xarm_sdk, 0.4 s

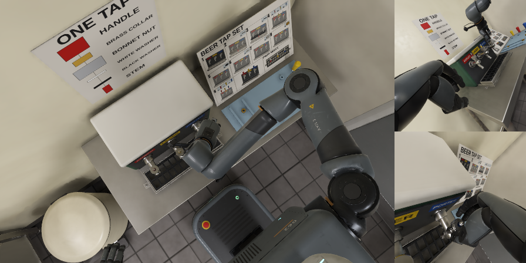R 458 -115 991, 1 0 -100, 42 -91 1, 34, tips 16 21 123, 26 72 125, 6 72 125, -13 40 67. L 330 371 976, 37 -39 -84, -61 59 -54, 22, tips 17 -27 123, 25 -66 124, 6 -66 125, -14 -66 121. Base. Camera 316 44 2107, 15 -13 -98, -65 -76 0
right.set_servo_cartesian([458.4, -115.4, 991.1, 179.5, -0.4, 24.8])
right.set_gripper_position(305)
right.move_thumb(16.4, 21.3, 123.4)
right.move_index(25.8, 72.4, 124.8)
right.move_middle(5.6, 72.1, 124.7)
right.move_ring(-13.1, 40.1, 66.5)
left.set_servo_cartesian([330.1, 371.1, 976.3, -147.6, -0.9, -134.8])
left.set_gripper_position(195)
left.move_thumb(16.5, -27.4, 123.2)
left.move_index(25.2, -66.0, 124.5)
left.move_middle(5.6, -65.8, 124.9)
left.move_ring(-14.3, -66.2, 121.0)
base.move(0.0, 0.0, 0.0)

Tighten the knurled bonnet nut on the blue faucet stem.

right.set_servo_cartesian([459.8, -113.6, 988.9, 179.5, -0.2, 60.1])
right.set_gripper_position(281)
right.move_thumb(16.5, 22.7, 123.4)
right.move_index(25.8, 71.0, 124.8)
right.move_middle(5.6, 71.0, 124.7)
right.move_ring(-13.1, 40.1, 67.2)
left.set_servo_cartesian([330.1, 370.9, 976.3, -147.6, -0.9, -134.8])
left.set_gripper_position(196)
left.move_thumb(16.8, -26.8, 122.9)
left.move_index(24.8, -66.0, 124.4)
left.move_middle(5.6, -65.6, 124.7)
left.move_ring(-14.0, -65.9, 121.0)
